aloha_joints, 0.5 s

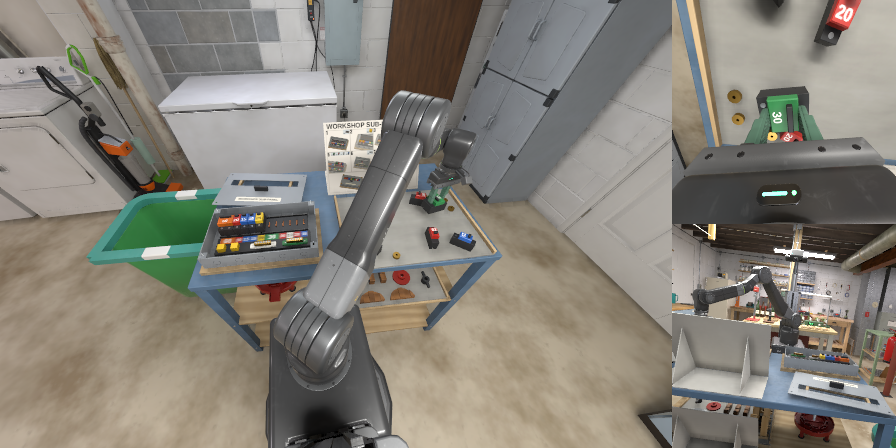R joints 45 57 51 0 72 -55, 483 -515 96, 0 0 -100, -17 99 0, 40. Torso joints 457. Camera -90 -18 667, 66 -12 -74, -18 -98 0
[0.785, 1.000, 0.889, 0.002, 1.254, -0.953, 0.36, 0.457]

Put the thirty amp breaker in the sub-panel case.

[0.770, 0.900, 0.844, 0.002, 1.400, -0.900, 0.00, 0.457]
